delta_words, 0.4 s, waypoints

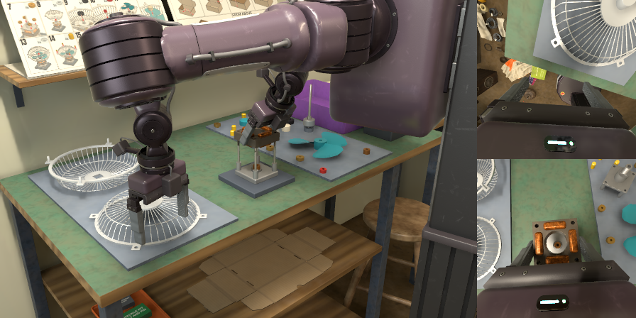R 46 453 1167, -35 84 42, 77 0 64, 85. L -156 497 809, 0 100 0, 58 0 81, 110. Base. Camera 589, 0 41 91, 100 1 0

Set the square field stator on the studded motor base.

R down 16 tipaway 0 close 10 L right 0 B500500500
